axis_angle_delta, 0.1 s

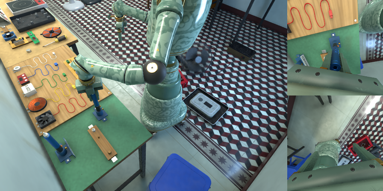R 355 -208 873, 0 0 -100, 0 -100 0, 110. L 374 475 950, 0 0 -100, -95 -32 0, 23. Base. Camera 88 982 1625, 5 -62 -78, -100 -8 0

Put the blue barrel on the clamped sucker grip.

right position: 0.0 0.0 0.0
left position: 0.0 0.0 -0.2; rotation: 0.00 0.00 -1.00 28.0; gripper: 0.0
base: 0.0 0.0 0.0
